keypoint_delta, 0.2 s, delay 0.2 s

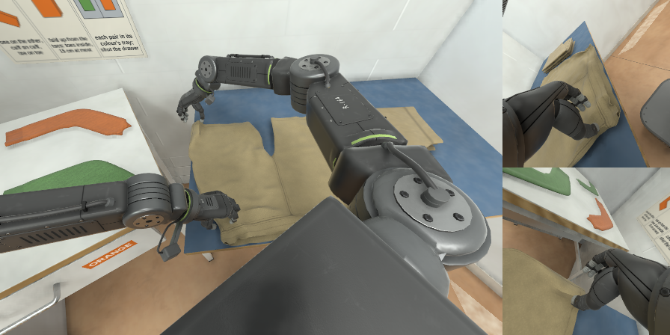R -204 461 537, -2 100 0, -100 -2 5, 45, tips 12 11 104, 18 68 105, 3 68 105, -11 68 102, -23 70 92. L -70 459 163, 1 100 0, -92 1 -39, 32, tips 13 -18 104, 18 -62 105, 3 -64 105, -10 -64 102, -23 -67 92. Base. Head -37 54. Camera 528, 0 81 58, 100 0 0

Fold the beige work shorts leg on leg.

R495535503500498503509500502t500500501i500501500m500500500r500500500l500500500 L503535495498500501508499501t499504500i500499501m500501500r500501500l500500500 B500500500 E500500
